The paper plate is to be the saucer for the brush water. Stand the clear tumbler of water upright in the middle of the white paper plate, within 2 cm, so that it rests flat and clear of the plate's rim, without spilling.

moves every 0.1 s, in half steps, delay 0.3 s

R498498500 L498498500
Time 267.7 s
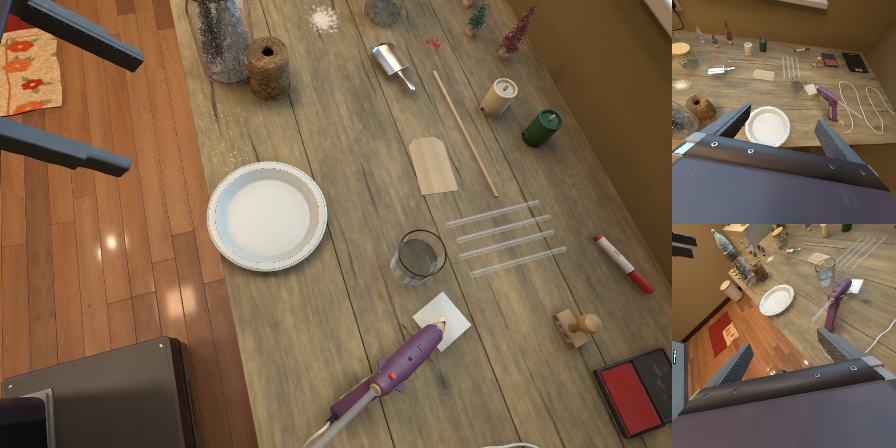C568 R489617218498561580595526483110e447530173 L458589313573568506508501400110e369511270

hold
Re496502500 Le498506498
Re492506502 Le494514494
Re490510502 L498498500e492520492
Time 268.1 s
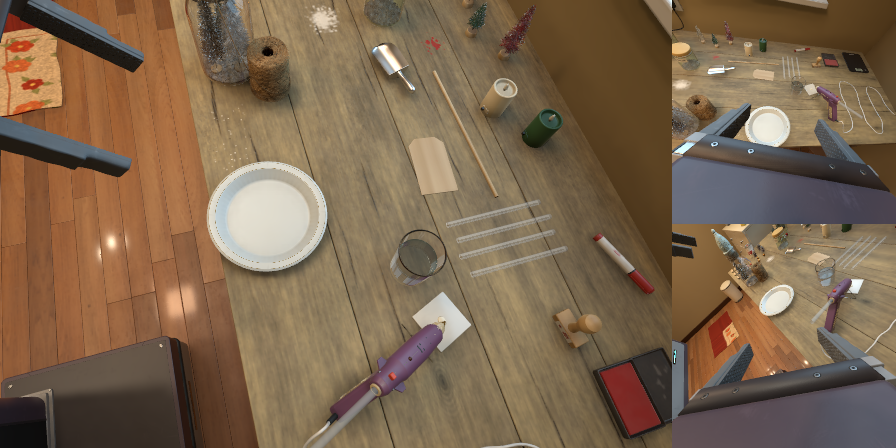C568 R489617218498561580595526483110e447530173 L458589313573568506508501400110e369511270

R500496500e488512502 Le492526490
Re486516504 Le490530490
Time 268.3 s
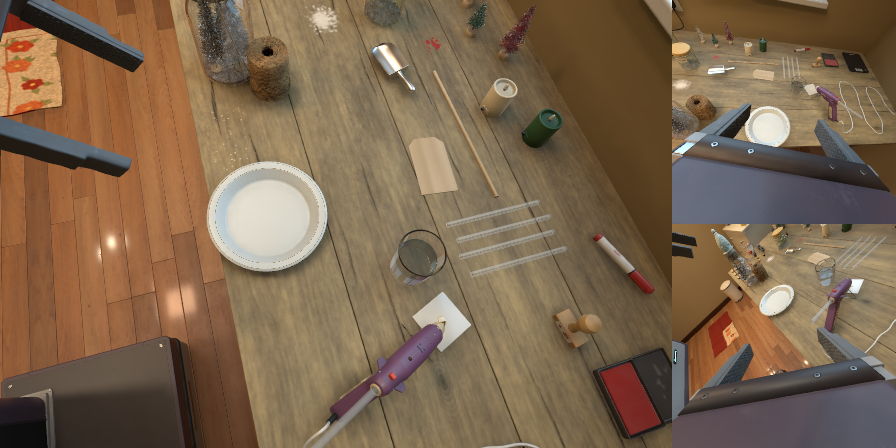C568 R489617218498561580595526483110e446530173 L458589313573568506508501400110e368511269

Re482520504 Le490536490
Re482522504 Le490540488
